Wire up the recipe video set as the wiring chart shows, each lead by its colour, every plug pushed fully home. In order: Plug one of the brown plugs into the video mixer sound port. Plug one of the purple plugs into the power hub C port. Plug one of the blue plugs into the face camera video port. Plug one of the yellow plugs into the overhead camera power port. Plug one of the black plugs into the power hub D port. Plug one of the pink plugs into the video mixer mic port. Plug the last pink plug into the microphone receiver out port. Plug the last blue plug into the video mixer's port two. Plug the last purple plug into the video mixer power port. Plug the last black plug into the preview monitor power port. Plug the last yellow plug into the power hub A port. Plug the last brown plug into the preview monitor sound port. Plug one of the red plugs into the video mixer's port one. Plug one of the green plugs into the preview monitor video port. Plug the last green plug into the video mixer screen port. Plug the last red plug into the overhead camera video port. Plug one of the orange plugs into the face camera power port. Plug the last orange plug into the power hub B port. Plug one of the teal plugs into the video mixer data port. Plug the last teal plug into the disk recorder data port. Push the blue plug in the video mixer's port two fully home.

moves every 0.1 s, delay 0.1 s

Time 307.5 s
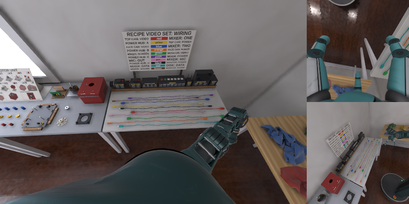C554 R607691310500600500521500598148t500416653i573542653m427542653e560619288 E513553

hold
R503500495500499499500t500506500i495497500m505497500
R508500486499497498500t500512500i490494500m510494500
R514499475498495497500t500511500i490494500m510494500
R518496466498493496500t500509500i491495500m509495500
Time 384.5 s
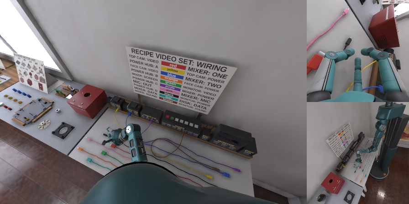C550 R429690337428552547526457586020t500481652i516509652m484509653e493653261 E482550

R503508490499488500500
R502506493499492500500
R501503496500495500500
R500501498
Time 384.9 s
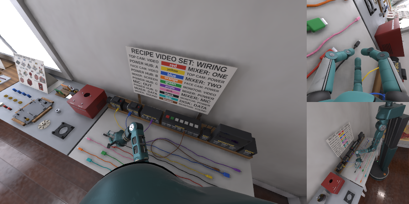C550 R430692333421551534512458590020t500481652i516509652m484509653e493652265 E482550

R500501499500499500500
hold
hold
hold
R489502504
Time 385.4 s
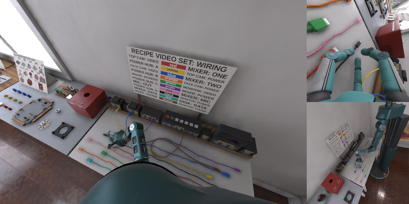C550 R430693333421551533510458590020t500481652i516509652m484509653e493652265 E482550

R478505508
R473506511
R475506510500499500500
R482508508
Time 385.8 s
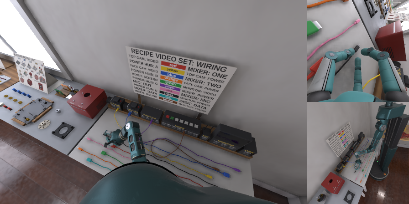C550 R422695335421551533510458590020t500481652i516509652m484509653e490651270 E482550

R490509505
R496509502
R499506500
R500504500
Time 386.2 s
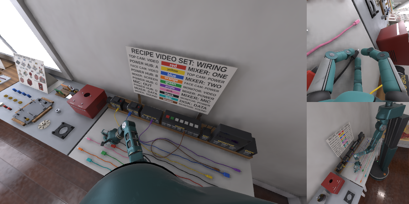C550 R417698338420551532509458590020t500481652i516509652m484509653e487649274 E482550

R500503500
hold
hold
Rt500502500i498499500m502499500
Rt500504500i496497500m504498500
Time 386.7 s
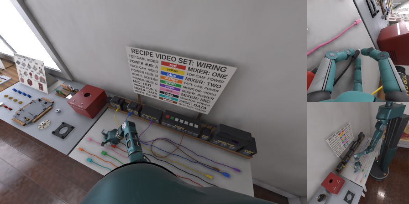C550 R416699338420551533509457590019t500482652i516509652m485509652e487649275 E482550

Rt500504500
Rt500504500i495497500m504498500
Rt500500499i499499499m501499499
Rt500509495i489494493m512493493
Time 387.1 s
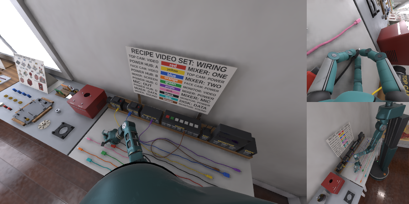C550 R416699338420551533509457590012t500485653i511506653m487507653e487649274 E482550

Rt500517491i480488486m522487485
Rt500519490i479488485m524486484
Rt500520488m525485481
Rt500521488i486492489m526485480
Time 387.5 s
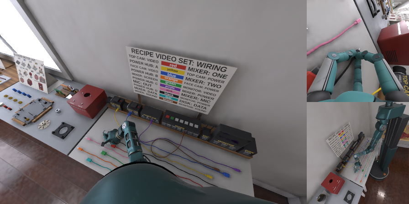C550 R417699338420551532509458590002t500487651i501501646m489506652e487649274 E482550

R500500500t500519489i489493491m524486482
R500496500t500516491i492495494m520488486
R500492500t500514492i493496495m519489487
R500487500i494496496
R501484500t500515492m519488487
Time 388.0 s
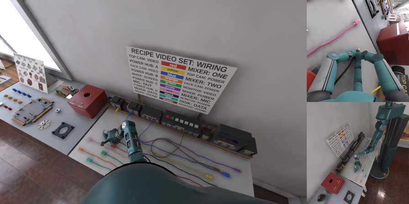C550 R417697338421552532509458590002t500487651i501501646m489506652e487649274 E482550

R501489500m519488487
R500496500
Rm518488487
Rm518488487
R501499500500501500500m518488487
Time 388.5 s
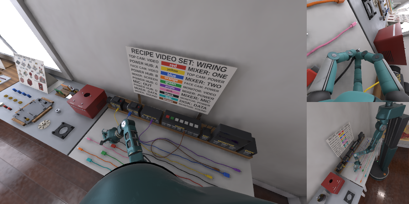C550 R417694337421551532509458590002t500487651i501501646m489506652e488649273 E482550

R504494500501504500500m518487487
R508488500501507501500m518487487
R515483500501511501500m518487487
R520480500501514501500i494496496m518487487
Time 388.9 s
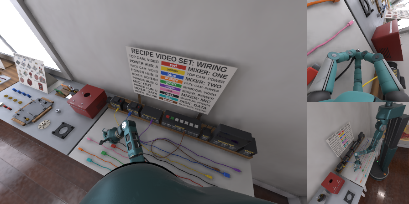C550 R419690338423551539516457589002t500487651i501501646m489506652e489651270 E482550

R525480500502516501500t500516491i493496495m519486486
R529481501502518501500t500518490i490494493m522485483
R532484501502519501500t499520488i488493491m524483481
R534486501502518501500t499521487i487492489m525482479
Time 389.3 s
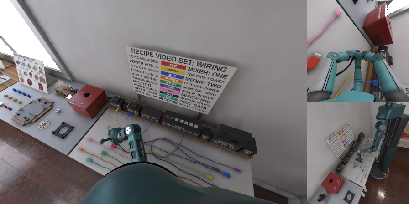C550 R431682339435549558538455581001t500487651i501501646m489506652e494654258 E482550

R536488501502518501500m525482479
R536490502502519501500m525482479
R537492501502519501500i488492490m525482480
R537492501502518501500t499519489i490494492m522483482
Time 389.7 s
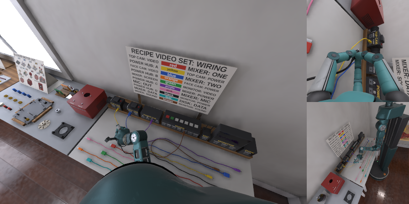C550 R447677340452547575559454566001t500487651i501500646m489506651e498655246 E482550

R538493501501518501500t499516491i493495495m520485485
R538494502501519500500t499515492i495497496m517486487
R538495502501519500500i494496496m519485486
R537496502501519500500t499518490i491494493m521483483
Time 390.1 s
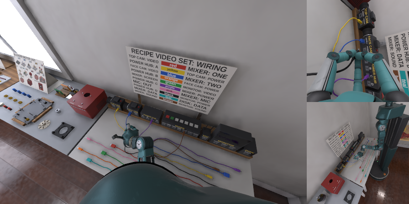C550 R464674341474545585575454547002t500487651i501501646m489506652e499655237 E482550

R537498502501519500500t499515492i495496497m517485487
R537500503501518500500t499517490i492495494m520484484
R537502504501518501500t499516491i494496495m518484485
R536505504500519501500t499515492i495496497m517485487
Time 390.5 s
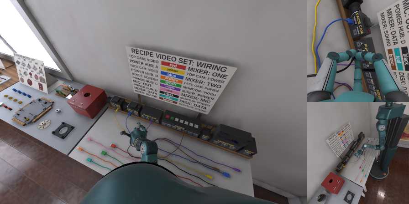C550 R481673342498544590585454525001t500487651i501501646m489506652e499654231 E482550

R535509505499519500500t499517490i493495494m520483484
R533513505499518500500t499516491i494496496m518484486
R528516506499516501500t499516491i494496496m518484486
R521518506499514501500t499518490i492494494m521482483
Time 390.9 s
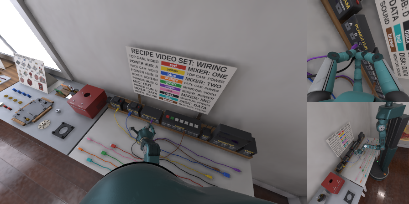C550 R497678345521545587589455502002t500487651i501501646m489506652e498654229 E482550

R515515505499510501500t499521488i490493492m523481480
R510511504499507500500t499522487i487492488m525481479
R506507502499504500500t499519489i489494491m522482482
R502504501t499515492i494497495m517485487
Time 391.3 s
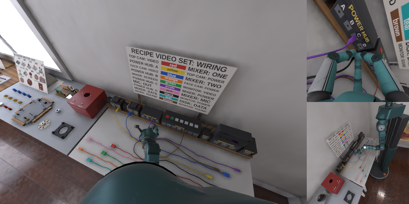C550 R503683347533546582589456490001t500487651i499499645m489506651e498654231 E482550

R501502500500501500500t499515492m517485487
Rt499515492m517485487
Rt499515492m517485487
R500500500t499515492m517485487
Rt499515492m517485487
Rt499515492m517485487
Rt499515492m517485487
Rt499515492m517485487
Rt499515492m517485487
R501500502499500501500t499515492m517485487
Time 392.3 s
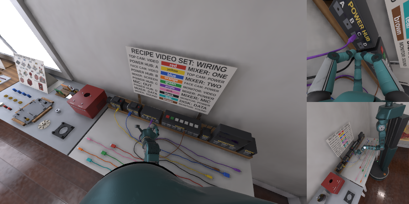C550 R503684347533547582589456489002t500487651i499500645m489506651e498654231 E482550

R502499505498500501500t499515492m517485487
R502499506498500501500t499515492m517485487
R502499506498499501500t499515492m517485487
R502500505498499500500t499515492m517485487
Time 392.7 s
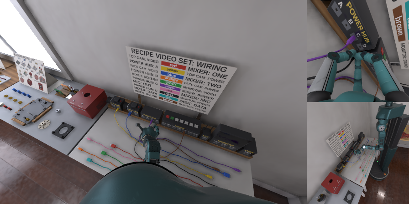C550 R504684349533549581590457490002t500487651i499500645m489506651e498655234 E482550

R502500505499500500500t499515492m517485487
R502500505t499515492m517485487
R502500505t499515492m517485487
R502500505t499515492m517485487
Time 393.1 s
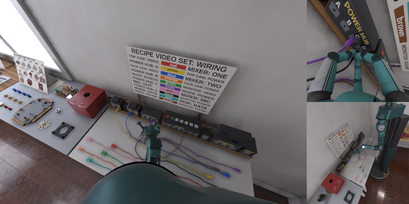C550 R505684351532550580590457491001t500487651i499500645m489506651e498655237 E482550

R502500506t499517490i492496494m519484485
R502500507t499519489i490494492m522482483
R503501508t499521487i488493490m524481480
R504501509t499521487m524481480
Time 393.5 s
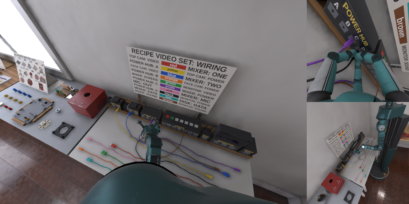C550 R505684353532550580590457491001t500487651i499499645m489506651e498655239 E482550

R504501510t499521487m524481480
R505501511t499521488m524481480
R505502512t499521488m524481481
R505502512t499521488m524481480
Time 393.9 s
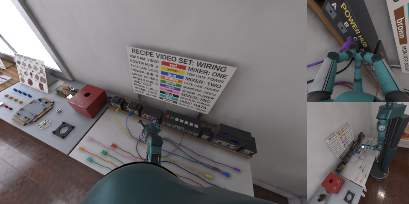C550 R506684355532550580590457491001t500487651i499499645m489506651e499655242 E482550

hold
hold
R502501505
R500500500t500516492i491495493m520488487
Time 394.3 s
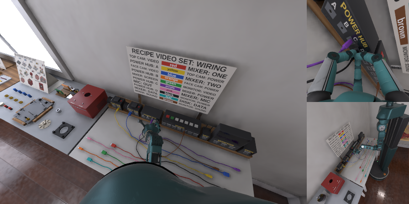C550 R506684355532551580590457491001t500487651i499499645m489506651e499655243 E482550

R500500499t500505497i497498497m507496496
Rt500499500i500500499m499500500
Ri501501500
R500500500t500499500m499500500
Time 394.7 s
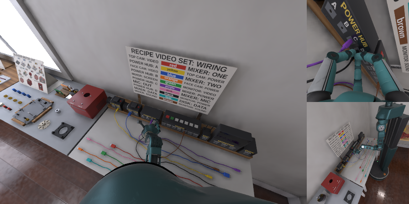C550 R506684353532550580590457491004t500485652i499499644m488507652e498655239 E482550

hold
Rt500500499i501501500
R500500499
R499499498m501500499
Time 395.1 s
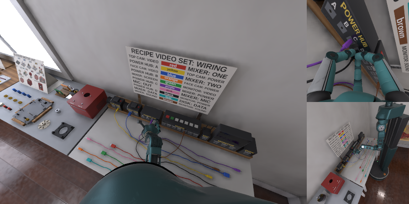C550 R506684353532550580590457491004t500484651i500500645m487508652e498655239 E482550

R498498497
R498495495
R497490492
R496485490t500501500
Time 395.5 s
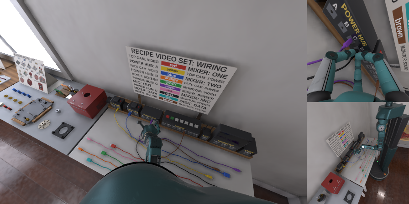C550 R505683351532550580590457491005t500484651i501500645m487507651e498655238 E482550

R495480488t500500501i507504504m499500501
R493479487500499500500t500499501i511506506m498501501
R484487490500495500500t500498501i512507506m498501501
R475497494500490500500i509505504m498501501
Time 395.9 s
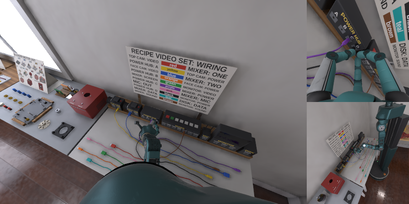C550 R502674346531550581590457492011t500484652i508505649m486508652e498655234 E482550

R467503494500485500500
R462504493500483500500
R459504493500482500500t500499500i502501501
R459505493499482500500
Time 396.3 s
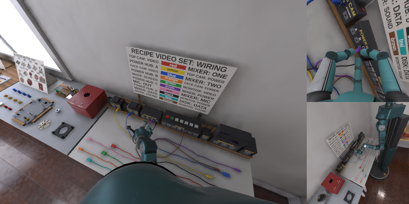C550 R487675343513550586589457512018t500483652i514508652m485509652e499654232 E482550

R460505493499482500500
R460505493500481501500
R460505493500481501500
R460505493500482500500
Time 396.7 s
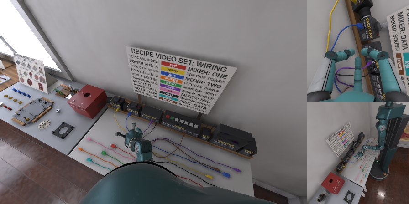C550 R469678340489551586583457536019t500482652i515509652m485509653e500654233 E482550

R460505493500482500500
R460506492499482501500
R461505493499482501500
R461505493500481500500
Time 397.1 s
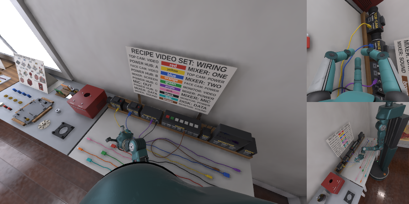C550 R451680336467551580571458556019t500482652i515509652m485509653e501655237 E482550

R461505493500481500500
R461506492500482501500
R461507492499482501500
R461507493499482500500
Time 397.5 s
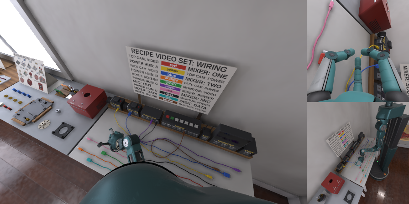C550 R433682333447550568553457573019t500482652i515509652m485509653e498655244 E482550

R462508493500482500500
R463510492500482500500
R464511492500481500500
R465512493500482499500
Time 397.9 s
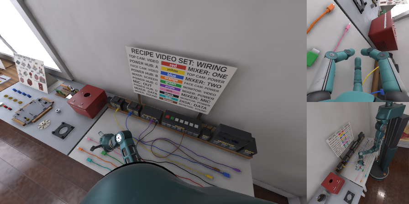C550 R416686329431550552532457585019t500482652i515509652m485509653e493654254 E482550

R470513494499484499500
R477512495499487500500
R485508496500491500500
R492505498500495500500
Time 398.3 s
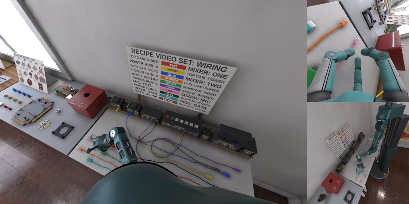C550 R404692326422551535513458590019t500482652i515509652m485509653e487652264 E482550

R497503499
hold
R499500500
hold
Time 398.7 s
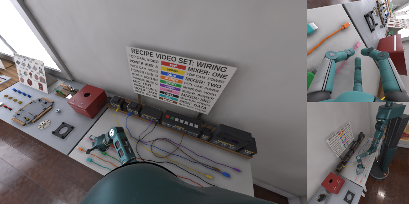C550 R403693325421551533510458590019t500482652i515509652m485509653e485651266 E482550

hold
hold
R490502504500499499500
R479505509
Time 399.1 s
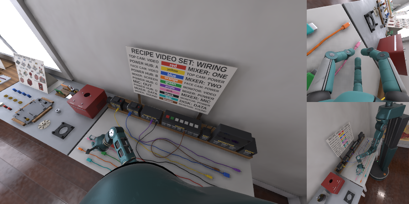C550 R402693325421551533510458590019t500482652i515509652m485509653e485651266 E482550

R473506511
R475507511500499500500
R482509508
R489510505
